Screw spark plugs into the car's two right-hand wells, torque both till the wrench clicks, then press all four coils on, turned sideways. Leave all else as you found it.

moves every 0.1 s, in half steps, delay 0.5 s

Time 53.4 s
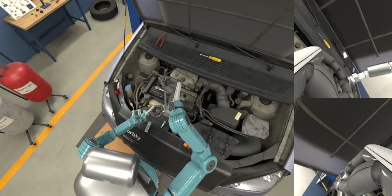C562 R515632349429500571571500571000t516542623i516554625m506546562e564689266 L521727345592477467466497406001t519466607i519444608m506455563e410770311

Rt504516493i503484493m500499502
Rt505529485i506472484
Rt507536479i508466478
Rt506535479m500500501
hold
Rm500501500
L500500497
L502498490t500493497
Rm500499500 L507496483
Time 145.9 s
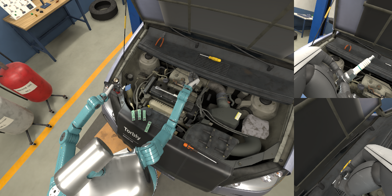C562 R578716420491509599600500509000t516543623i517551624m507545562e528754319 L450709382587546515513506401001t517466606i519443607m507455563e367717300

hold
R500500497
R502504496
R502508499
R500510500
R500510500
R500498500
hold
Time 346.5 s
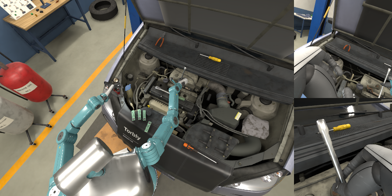C562 R571766443496560580598488514000t517536624i517553625m506544567e535737329 L451710382588546514512506401017t518476607i517430608m507457574e365714300

R405498480507490478500e476536473
R403500513499490477500e472518514
R423500527494492481500
R462500517
hold
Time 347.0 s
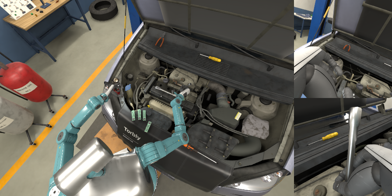C562 R568765421496544590598483513000t516539623i518550624m506544564e548750303 L451709381588546514512507401017t518476607i517430608m507457574e365714300

R500500500500498500500
Rt499504498i500496498
hold
R489500521495498497500t499503499i500497499
R471500555486496493500t500502500i501498500m500500501
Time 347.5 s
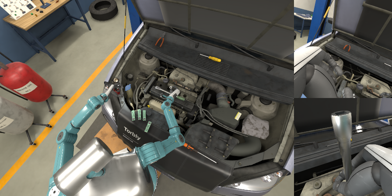C562 R549765421496544590593468519000t516539623i518550624m506545563e542755303 L451710382588546514512506401017t518476607i517430608m507457574e365714300

R472502586479498494500t500501500m500499502
R493502599475500498500t500504498i501496498
R529500591476504505500m500500501
R562498576478510511500t500503499i500498499
R583498549486514517500t500502500i500499500m500500501
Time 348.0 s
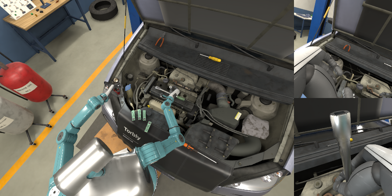C562 R548765423496545589592467521000t516539623i517550624m506545562e542755304 L451709381588546514512507401017t518476607i517430608m507457574e365714300

R595498518494516521500t499501500i499500500m500499502
R599500482503516521500m500499502
R591502452510514518500t499503499i500497499m500500503e556506461
R570502431517510514500t500507498i502493498m500500501
R538502419521506508500t500508498i502491497m500500499
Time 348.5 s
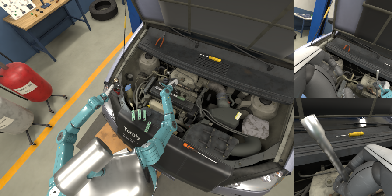C562 R550766445497562579593473525000t516538623i518550624m506545564e529744328 L451709382588546514513507401017t518476607i517430608m507457574e365714300

R509500413523500502500t499508498i501491497m500500497
R476500412524496495500
R450500419522494489500t500508498m500501498
R426498440517492483500m500501498e494550426
R409498468510490478500i502491497e481538460
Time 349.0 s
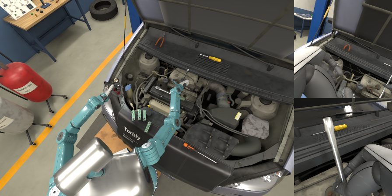C562 R573766440496557582599489513000t516538623i517551625m506544567e537740326 L451709382588546514512507401017t518476607i517430608m507457574e365714300

R400500505500488476500
R407502536492490478500t500508497
R425500566483492483500t500509497i501490496
R450502586478494490500
R486500597475498495500
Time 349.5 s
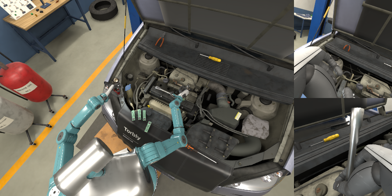C562 R565765419496542591597481514000t516540624i517550625m506545563e545753300 L451709381588546514512507401017t518476607i517430608m507457574e365714300

R519500595474502504500t500505498i501495498
R553498581478508511500t500504498i501496498
R578498559485512516500t500503499i501498499m500500502
R595500526493514519500t500502499i500499499m500499503
R600500495500516521500m500499504
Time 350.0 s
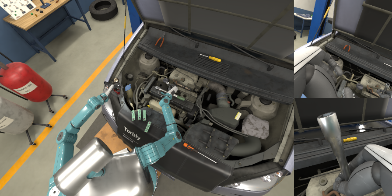C562 R545765430496551586591467524000t516539624i517549625m506545562e536755311 L451709382588546514512507401017t518476607i517430608m507457574e365714300

R595502462509516519500e546496476
R575502437516512515500t500505499i501495499m500500502
R545502421519506510500t500509497i502491497m501500500e564558406
R518498415522502504500i502489496m500500498e545566397
R489500411524498497500t499509497m500500497e526570393
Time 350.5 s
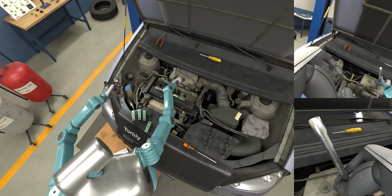C562 R558766448496563577596480522000t516538624i518550625m506545564e527739333 L451709382588546514513507401017t518476607i517430608m507457574e365714300

R459500414523494490500e507568393
R432500432518492484500m500501498e487560416
R412500457511492479500e471550446
R403500495503490476500e464532486
R402502527496488477500e466514522
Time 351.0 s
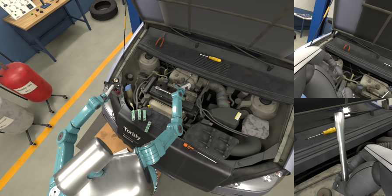C562 R574766432496552585599489512000t517539623i518550625m507544566e541747317 L451709382588546514512507401017t518476607i517430608m507457574e365714300

R419500560487490482500
R441502581478494487500
R475500593475498493500
R508500597474500501500
R544498587477506510500t500504499i500495499m500500499
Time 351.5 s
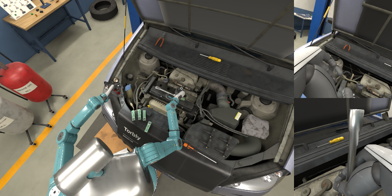C562 R557765418496541591595474516000t516540623i518550625m506545563e538760299 L451709382588546514512506401017t518476607i517430608m507457574e365714300

R571498568481510514500t500503499i500497499m500500501
R591498537489514518500t500502499i500498499m500499502
R600498505497516521500t500502499i500498499m500499504
R597502471507516520500
R583502443514514517500t500504499i500496499m500500503
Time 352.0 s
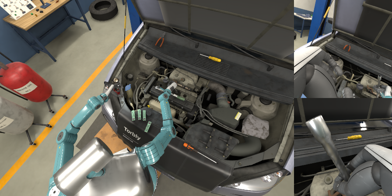C562 R545766439496557582591469526000t516539623i518549625m506545563e528753320 L451709382588546514513507401017t518476607i517430608m507457574e365714300

R555502420521508511500t500508498i501492497m500500501
R526500405525502507500t499509497i501490496m500500499e546580388
R491500404526498499500i501490496m500500497e522582382
R461500410523496490500t500509497
R432500432520492483500m500501498
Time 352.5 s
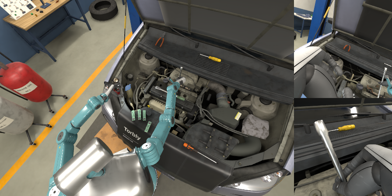C562 R567766446496562578598486516000t516538624i518551625m506544566e528738333 L451709382588546514512507401017t518476607i517430608m507457574e365714300

R412500457513490478500m500501498
R401500493503490476500e460532482
R403500523496490477500
R437500526495492486500
R474502512
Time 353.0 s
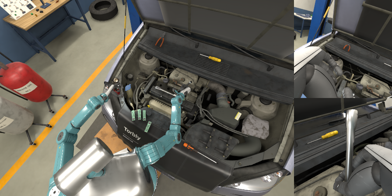C562 R571765423495545589598486512000t515540623i517550625m506544565e537757306 L451709382588546514512507401017t518476607i517430608m507457574e365714300

R496500501
hold
Rt500505499i501494498
Rt500504499i501495499e524488500
Rm500499501e548474500
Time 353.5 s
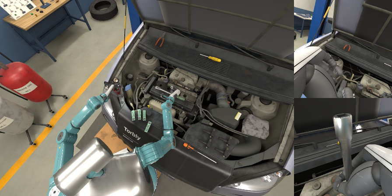C562 R549765421496543590593468520000t515540623i517550625m506545563e528765301 L451709382588546514512506401017t518476607i517430608m507457574e365714300

Ri501495498e558464502
Rt500506498i501495498m500499502e558458505
Re555454508
Rt501506498i501498499m500500502e549456510
Rt500506498
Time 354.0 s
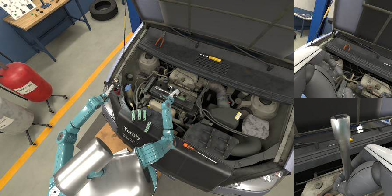C562 R548765421495543590593468520000t515539624i517550625m506545563e530764301 L451709382588546514512506401017t518476607i517430608m507457574e365714300

hold
Rt500506498m500500501
Rt500505498i500499499
hold
R494500511496500498500
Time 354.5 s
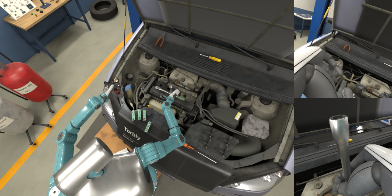C562 R549765421496543590593468520000t515537624i518548624m506544565e544753303 L451709382588546514512507401017t518476607i517430608m507457574e365714300

R476500545488498495500i500500499e481486548
R468502579481496493500
R488500596475498495500t500506498i501499499
R519500595474502504500t500507498i501498499m500500499
R553498581478508511500t500506498i501499499
R577498560482512516500t500504499i500502500
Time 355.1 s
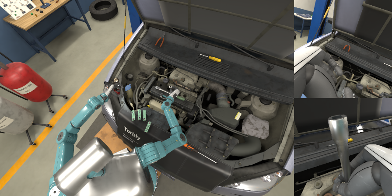C562 R548765422496544590592468520000t515537624i518547624m506544566e545752304 L451709381588546514512507401017t518476607i517430608m507457574e365714300

R592498529490516519500t500503499i500503500m500500501
R598500497502516520500i499503500m500500502
R593502461510514518500t500506498i500499499m500500503
R577502436516512515500t500511497i500494497m500500501e572526434
R549502420521508511500t500512497i501493497m500500498
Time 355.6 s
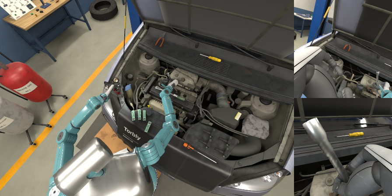C562 R549766444496561579593473525000t515536624i519547624m506544565e532743327 L451709382588546514513507401017t518476607i517430608m507457574e365714300

R520500413522502504500i501493497
R485500413523498496500t500512497m500500497
R457498415523494490500t500513496
R432498432518492484500i499494497m500501499
R415498457511490479500t501513496e488538450
